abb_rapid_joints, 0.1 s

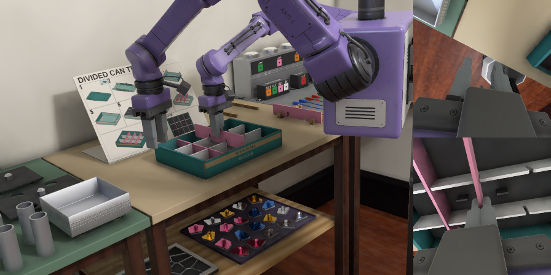R joints 109 16 60 90 -47 -80 110, 502 -32 871, 0 0 -100, -38 -93 0, 4. L joints 154 20 4 103 -8 -62 23, 499 304 963, 0 0 -100, -7 -100 0, 32. Torso joints 705. Base. Camera -130 1225 1335, 45 -84 -32, -89 -44 -9
T_ROB_R: MoveAbsJ [109.2,16.4,60.4,90.2,-47.5,-79.5,109.6], vmax, fine, tool0;
T_ROB_R: g_MoveTo 3.9;
T_ROB_L: MoveAbsJ [153.5,20.1,4.3,103.0,-8.2,-62.2,23.2], vmax, fine, tool0;
T_ROB_L: g_MoveTo 31.8;
Set_torso [704.6];
Set_base [0.0,0.0,0.0];

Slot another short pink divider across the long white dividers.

T_ROB_R: MoveAbsJ [107.4,16.2,60.0,89.9,-49.6,-78.0,109.6], vmax, fine, tool0;
T_ROB_R: g_MoveTo 6.2;
T_ROB_L: MoveAbsJ [153.5,20.1,4.2,103.0,-8.2,-62.1,23.2], vmax, fine, tool0;
